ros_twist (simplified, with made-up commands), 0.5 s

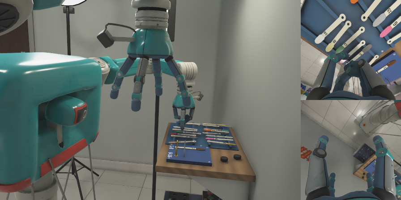R 405 -141 257, 0 0 -100, 0 100 0, 126, tips 0 -73 123, 72 0 123, 0 72 123, -72 0 123. L 394 357 49, 1 0 -100, 99 12 1, 0, tips 0 -12 106, 15 0 123, 0 15 79, -15 0 124. Base. Camera 546 -604 355, -28 94 -21, 96 29 3

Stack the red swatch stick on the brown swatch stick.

right_twist: {linear: {x: 0.000, y: 0.000, z: 0.000}, angular: {x: 0.00, y: 0.00, z: 0.00}}
right_gripper: {position: 0.126}
right_thumb: {thumb_x: 0.000, thumb_y: 0.000, thumb_z: 0.000}
right_index: {index_x: 0.000, index_y: 0.000, index_z: 0.000}
right_middle: {middle_x: 0.000, middle_y: 0.000, middle_z: 0.000}
right_ring: {ring_x: 0.000, ring_y: 0.000, ring_z: 0.000}
left_twist: {linear: {x: -0.001, y: 0.002, z: -0.009}, angular: {x: 0.00, y: 0.00, z: 0.02}}
left_gripper: {position: 0.000}
left_thumb: {thumb_x: 0.000, thumb_y: 0.000, thumb_z: 0.001}
left_index: {index_x: 0.000, index_y: 0.000, index_z: 0.000}
left_middle: {middle_x: 0.000, middle_y: 0.000, middle_z: 0.000}
left_ring: {ring_x: 0.000, ring_y: 0.000, ring_z: 0.000}
cmd_vel: {linear: {x: 0.000, y: 0.000}, angular: {z: 0.000}}
